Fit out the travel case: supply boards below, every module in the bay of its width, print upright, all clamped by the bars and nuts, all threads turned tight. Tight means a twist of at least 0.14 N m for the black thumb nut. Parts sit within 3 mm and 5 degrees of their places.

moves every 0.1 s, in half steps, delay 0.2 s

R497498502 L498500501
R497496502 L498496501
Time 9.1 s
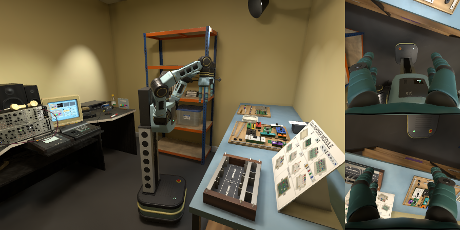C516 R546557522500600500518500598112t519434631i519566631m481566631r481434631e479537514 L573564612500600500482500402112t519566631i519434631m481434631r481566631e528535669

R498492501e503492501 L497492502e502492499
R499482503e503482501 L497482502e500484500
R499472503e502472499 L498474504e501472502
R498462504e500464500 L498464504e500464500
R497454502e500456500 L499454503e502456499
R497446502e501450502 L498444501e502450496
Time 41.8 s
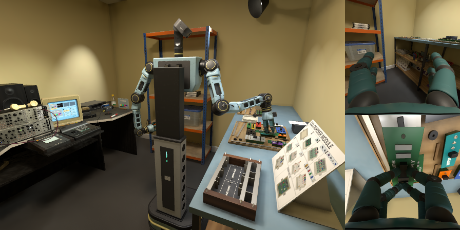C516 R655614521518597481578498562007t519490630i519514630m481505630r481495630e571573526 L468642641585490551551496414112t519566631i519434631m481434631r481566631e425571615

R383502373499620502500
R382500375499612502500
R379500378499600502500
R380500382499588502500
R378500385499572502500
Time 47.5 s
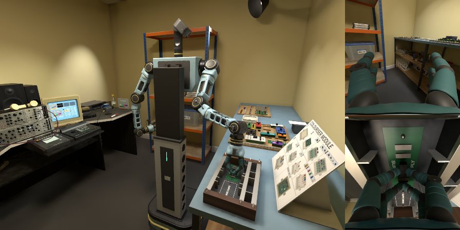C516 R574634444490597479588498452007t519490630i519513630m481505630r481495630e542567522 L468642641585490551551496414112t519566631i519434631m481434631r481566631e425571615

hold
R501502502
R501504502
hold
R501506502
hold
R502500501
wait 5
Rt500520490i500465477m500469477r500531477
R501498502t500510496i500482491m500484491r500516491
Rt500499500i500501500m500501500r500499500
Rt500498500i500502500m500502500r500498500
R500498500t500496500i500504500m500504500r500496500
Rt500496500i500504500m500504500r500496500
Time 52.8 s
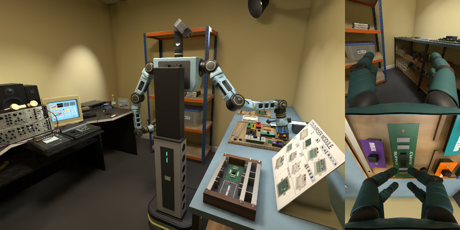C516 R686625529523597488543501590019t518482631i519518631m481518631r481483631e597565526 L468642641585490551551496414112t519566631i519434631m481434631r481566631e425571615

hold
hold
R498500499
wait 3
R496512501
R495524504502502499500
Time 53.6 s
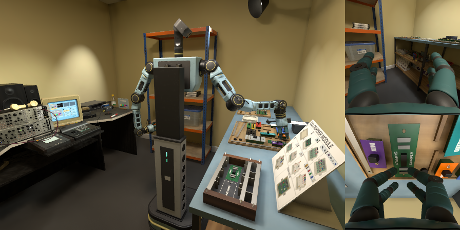C516 R685625529523597488543500590019t518482631i519518631m481518631r481483631e597565526 L468642641585490551551496414112t519566631i519434631m481434631r481566631e425571615

R493534504
R493534506
R495532504
R499526502
R498518501
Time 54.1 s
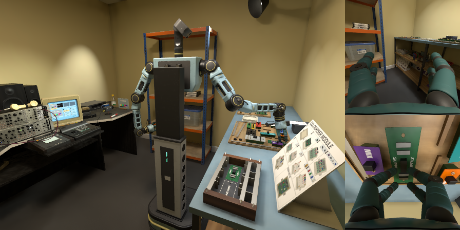C516 R685631529523597489544500590019t518482631i519518631m481518631r481483631e597566528 L468642641585490551551496414112t519566631i519434631m481434631r481566631e425571615

hold
hold
hold
Rt500505500i500494500m500495500r500505500
hold
Rt500505500m500495500r500505500
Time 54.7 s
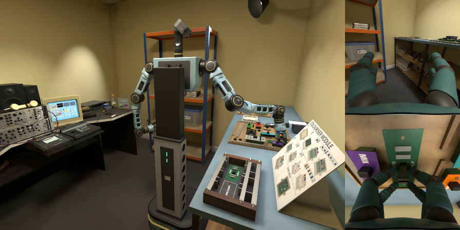C516 R685633530523597489544500590018t518483631i519517631m481517631r481484631e597566528 L468642641585490551551496414112t519566631i519434631m481434631r481566631e425571615

Rt500505500i500499499m500495500r500505500
Rt500501500i500500499m500495500r500505500
Rm500495500r500505500
R500500500t500499500m500495500r500505500
Rm500495500r500505500
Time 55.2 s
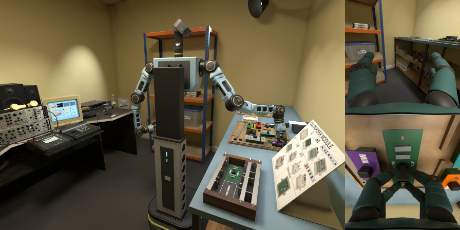C516 R684633530523597489544500590012t518488631i519516631m481510631r481491631e597566528 L468642641585490551551496414112t519566631i519434631m481434631r481566631e425571615

Rt500506498i500491497m500493497r500508497
Rt500516492i500477489m500479487r500521487
Rt500524487i500465479m500468477r500532476
Rt500524486i500464477m500467475r500533474
R498492501t500521488i500466479m500470478r500530477
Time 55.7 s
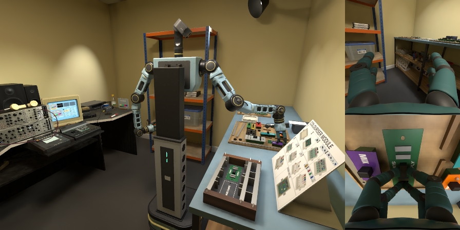C516 R685634530523597489544500590008t518490630i519514631m481506630r481495631e597566528 L468642641585490551551496414112t519566631i519434631m481434631r481566631e425571615

R498478501t500515493i500474487m500478486r500522486
R500460500t500510496i500482492m500485491r500515491
R500442500
R500438500
R498444499t500513494i500478490m500481489r500519489
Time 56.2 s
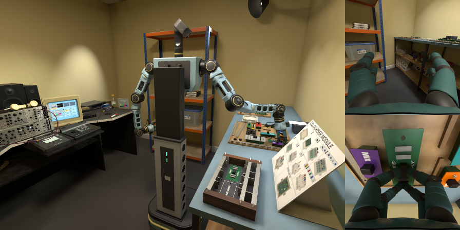C516 R685630530523597489544500590008t518490630i519514631m481506630r481495630e596566527 L468642641585490551551496414112t519566631i519434631m481434631r481566631e425571615

R498460501t500516492i500474487m500478486r500523486e498498499
R498478501t500518491i500471484m500474484r500526483
Rt500517491i500473485m500476485r500524484
Rt500511495i500481492m500484492r500516491
Rt500510496i500482492m500485492r500515492
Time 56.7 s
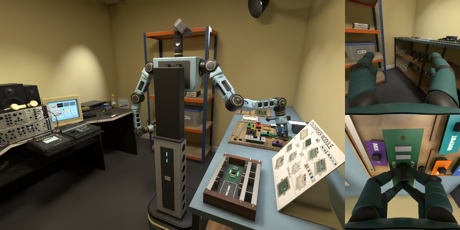C516 R685620529523597489544500590008t518490630i519514631m481505630r481495630e596565526 L468642641585490551551496414112t519566631i519434631m481434631r481566631e425571615

hold
B499501500
B493507500
B483517501
B472527501
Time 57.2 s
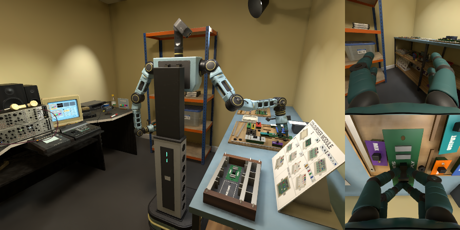C516 R684621529523597489544500590008t518490630i519514631m481506630r481495630e595565525 L468642641585491551551496414112t519566631i519434631m481434631r481566631e424571615

B466534501
B465534501
B471529501
B481518500
hold
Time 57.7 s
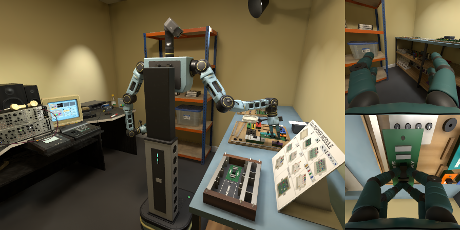C516 R663619522524597489544499590008t518490630i519514631m481506630r481495630e574565518 L446642633585490552551496414112t519566631i519434631m481434631r481566631e403571607

hold
hold
hold
hold
hold
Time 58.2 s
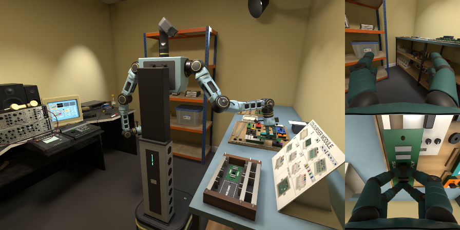C516 R661621522523597489544500590008t518490630i519514631m481506630r481495630e572565517 L444642632585491552551496414112t519566631i519434631m481434631r481566631e401571606

hold
hold
hold
hold
hold
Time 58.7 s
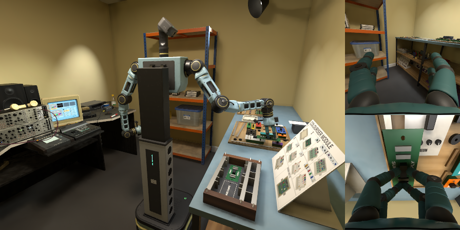C516 R660620521523597489544500590008t518490630i519514631m481506630r481495630e572565517 L443642632585490552551496414112t519566631i519434631m481434631r481566631e400571606

hold
R485480490500504500500
R470466475500510500500
R440462448500524500500
R410470423500534500500t500513494i500478489m500481489r500519489
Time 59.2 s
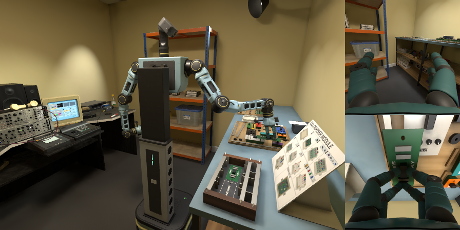C516 R659618520523597489545500589008t518490630i519514631m481506630r481495630e570565516 L444642632585490552551496414112t519566631i519434631m481434631r481566631e400571606

R388482404500544500500t500516493i500474487m500478487r500522486
R377492393500548500500t500518491i500471484m500474484r500526483
R374498390499550502500t500520489i500468481m500471480r500529480
R373500388499550502500t500522488i500465478m500469477r500531477
R375500387499550502500t500523487i500464476m500468476r500532475
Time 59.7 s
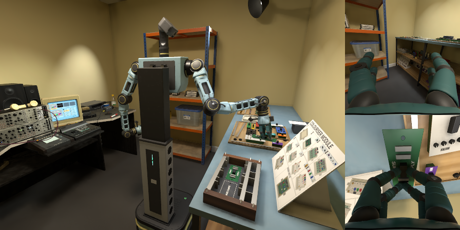C516 R637614501520597483569499572008t518490630i519514631m481505630r481495630e550568510 L443642632585490552552496414112t519566631i519434631m481434631r481566631e400571606

R375500387499552502500
R377500387501552502500e418496504
R379500384499552502500
R381502384498552501500
R382502381498552501500
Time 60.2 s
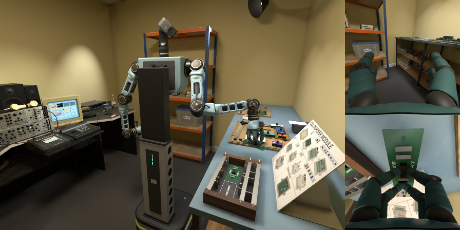C516 R613614479512597478589499545007t518491630i519514631m481505630r481496630e531568509 L443642632585490552551496414112t519566631i519434631m481434631r481566631e401571606

R384500381498552501500
R388500380499552502500
R393498376499552502500
R397500375499552502500
R398498372498552501500
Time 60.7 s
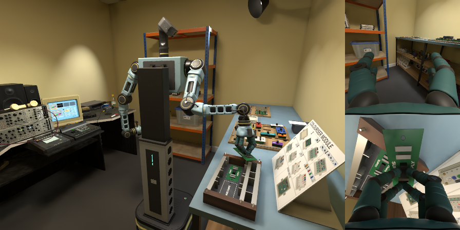C516 R588614454503597475600499509007t518491630i519514631m481505630r481496630e522564507 L443642632585490552551496414112t519566631i519434631m481434631r481566631e401571606

R401500374498554501500
R403500373498552501500e526470458
R409504380498550501500
R421512395498544501500
R438524418498536501500
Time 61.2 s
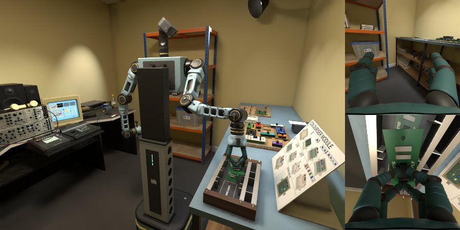C516 R566615426493597476596500471007t518491630i519514631m481505630r481496630e525557499 L443642632585490552551496414112t519566631i519434631m481434631r481566631e401571606

R460544447498524501500
R478560473
R493568491
R498564501
R501544502
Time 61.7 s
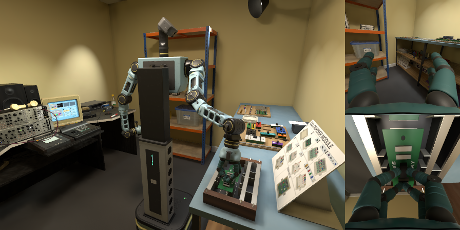C516 R555623412488597478587500452007t518491630i519514631m481505630r481496630e534552493 L443642632585490552551496414112t519566631i519434631m481434631r481566631e401571606

hold
hold
Rt500520489i500466479m500470479r500530479
Rt500515493i500474486m500478486r500522486
Rt500509496i500481492m500485492r500515492
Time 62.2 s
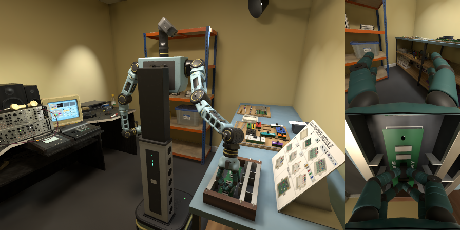C516 R555630412488597478588500452007t518490630i519514631m481505630r481496630e537552492 L443642632585490552551496414112t519566631i519434631m481434631r481566631e400571606

hold
hold
R503498503t500510496
hold
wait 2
R501500502
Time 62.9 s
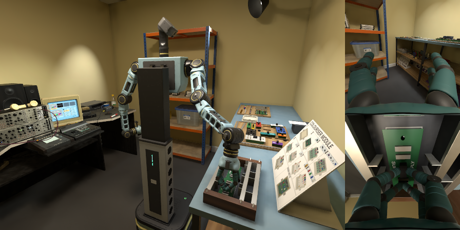C516 R556630412488597478588500452008t518489630i519514631m481506630r481495630e537553492 L443642632585490552551496414112t519566631i519434631m481434631r481566631e400571606

R502502501
R507504502501500498500
R505506503
R502508501
R501508502
R502508501
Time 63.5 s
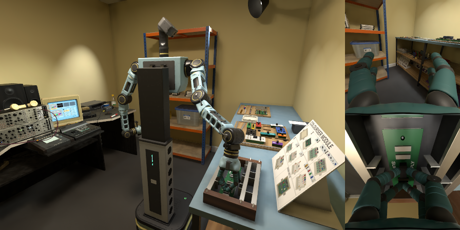C516 R556631412489597478588499452008t518489630i519514631m481506630r481495630e539552492 L443642632585490552551496414112t519566631i519434631m481434631r481566631e400571606

R501508502
R501508502
R501506502
R501504502
R501502502
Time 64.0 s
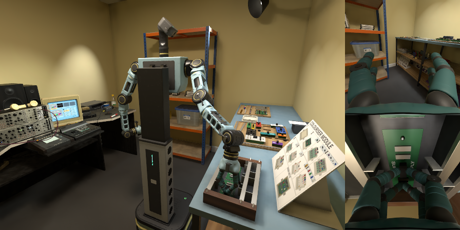C516 R556633412489597478588499452008t518489631i519514631m481506630r481495630e541552492 L443642632585490552551496414112t519566631i519434631m481434631r481566631e400571606

Rt500512495i500480490m500483491r500517490
Rt500515494i500476488m500479488r500521488
Rt500517492i500473485m500476485r500524485
Rt500519490i500470482m500473482r500527481
Rt500521488i500467479m500470479r500530478
Rt500511495i500482492m500484491r500516491
R501500502t500500501i500501500m500501500r500499500
R501498502t500498500i500503500m500502500r500497500
Rt500496500i500504500m500504500r500496500
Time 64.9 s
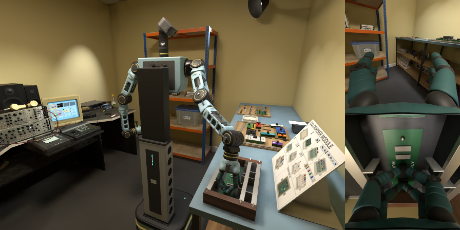C516 R556633412489597478588499452010t518489631i519515631m481507630r481494630e541551491 L443642632585490552551496414112t519566631i519434631m481434631r481566631e401571606

Rt500494500i500505500m500508500r500491500
Rt500493500i500505500m500509500r500491500
Rt500495500i500501500m500507501r500492501
Ri500498500
hold
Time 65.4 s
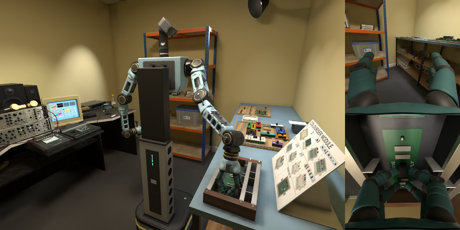C516 R556633412489597478588499452023t518481631i519520631m481516631r481484631e541551492 L443642632585490552551496414112t519566631i519434631m481434631r481566631e400571606

Rm500502500
R501486502t500502500i500497499m500496499r500504499
R501460502t500509497i500486495m500485494r500516494
R504430507t500517493i500475488m500474487r500526487
R509406518t500518492i500474486m500475486r500525486
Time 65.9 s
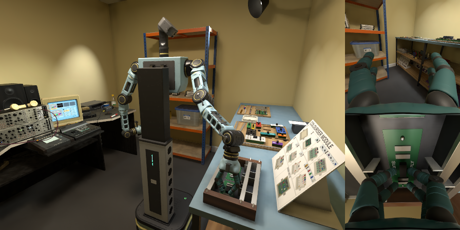C516 R556631412489597478588499452015t518483630i519515630m481513630r481487630e539552492 L443642632585490552551496414112t519566631i519434631m481434631r481566631e400571606

R523408546t500494503i500510504m500511504r500489504e441524527
R545432581
R564462613
R576484633m500506502
R583498641502496501500
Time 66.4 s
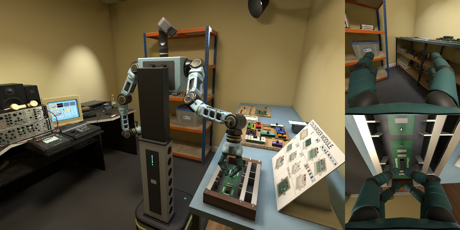C516 R563615423489597477588498452013t518484630i519514630m481514630r481486631e527558499 L443642632585490552552496414112t519566631i519434631m481434631r481566631e400571606

R586504644502490499500
R586504644502484499500
R586504644502478499500
R588504644502472501500
R589504643502468501500
